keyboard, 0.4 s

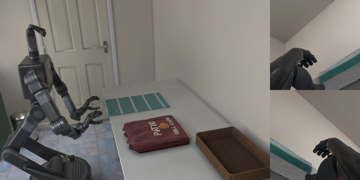R -311 876 1652, 98 6 20, 6 -100 1, 60, tips 15 9 124, 21 84 125, 4 85 125, -12 85 122, -28 86 109. L -364 875 1900, 98 7 20, -7 100 -2, 60, tips 15 -9 124, 21 -84 125, 4 -84 125, -12 -85 122, -28 -87 109. Base. Camera 1667, -2 38 93, 100 7 0

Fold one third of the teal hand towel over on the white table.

R> d24 f1 w5 i1 l5 L> d23 f2 w5 i2 l6
